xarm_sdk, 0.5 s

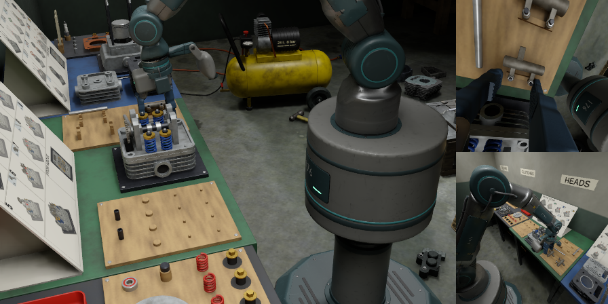R 502 -121 22, -13 0 -99, -99 -1 13, 53. Base. Camera 668 1071 635, -22 -83 -51, -96 27 -4
arm.set_servo_cartesian([502.2, -120.5, 22.5, 172.8, 0.1, -89.6])
arm.set_gripper_position(500)
base.move(0.0, 0.0, 0.0)

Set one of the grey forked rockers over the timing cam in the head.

arm.set_servo_cartesian([502.3, -120.2, 21.7, 172.8, 0.1, -89.6])
arm.set_gripper_position(339)
base.move(0.0, -0.1, 0.0)
